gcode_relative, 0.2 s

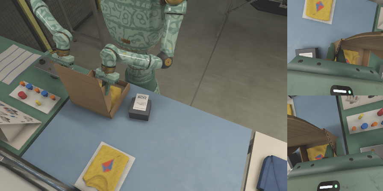R 476 -225 246, 49 0 -87, 1 -100 1, 9. L 481 55 248, 50 -1 -87, -3 -100 0, 8. Base. Camera 900 502 1060, -49 -26 -83, -43 90 -3

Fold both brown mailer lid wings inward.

T1 G91 G1 X-0.7 Y2.5 Z-0.9 A0.1 B0.0 C-2.9 S9.0
T2 G91 G1 X0.0 Y-1.1 Z0.8 A-0.1 B0.1 C2.4 S8.7
